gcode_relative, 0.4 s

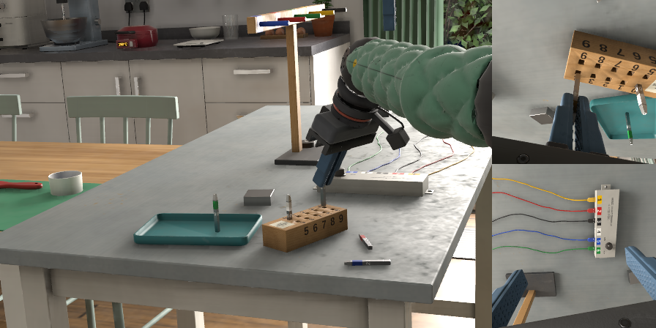R 740 -431 306, 0 0 -100, 0 100 0, 110. L 842 -110 86, 40 -29 -87, 60 80 0, 5. Camera 701 1138 407, 20 -95 -23, -98 -19 -6

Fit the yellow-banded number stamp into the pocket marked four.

T2 G91 G1 X-0.4 Y0.1 Z-7.4 A0.0 B0.0 C0.0 S0.0
